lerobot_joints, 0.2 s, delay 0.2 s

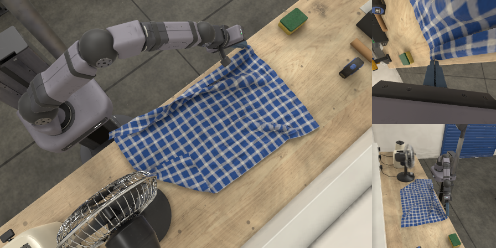R joints -73 48 69 12 21 -85, 247 691 35, 12 67 -73, -48 -61 -63, 2. Torso joints 755. Camera 536 183 926, -20 16 -97, 63 78 0
{"j1.pos": -73.2, "j2.pos": 48.3, "j3.pos": 68.6, "j4.pos": 12.5, "j5.pos": 21.0, "j6.pos": -85.3, "grip.pos": 1, "t1.pos": 754.7}

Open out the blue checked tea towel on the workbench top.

{"j1.pos": -73.5, "j2.pos": 49.2, "j3.pos": 68.1, "j4.pos": 13.2, "j5.pos": 20.7, "j6.pos": -87.2, "grip.pos": 0, "t1.pos": 754.7}
